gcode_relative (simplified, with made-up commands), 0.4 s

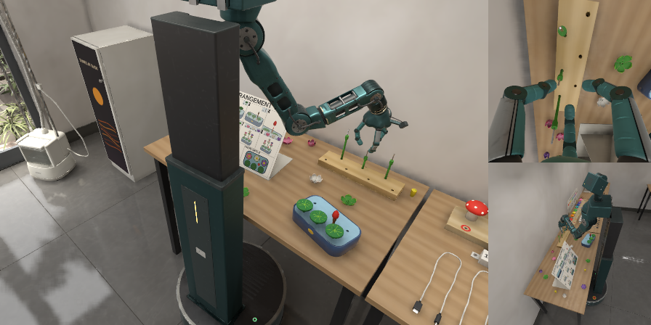R 440 -344 163, -1 0 -100, -88 47 1, 49, tips 0 -33 153, 28 16 152, -28 16 152. Base. Camera -672 -555 845, 64 47 -61, 60 -80 1

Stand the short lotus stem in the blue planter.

G91 G1 X18.2 Y2.2 Z-11.6 A0.0 B-0.2 C0.8 S49.0
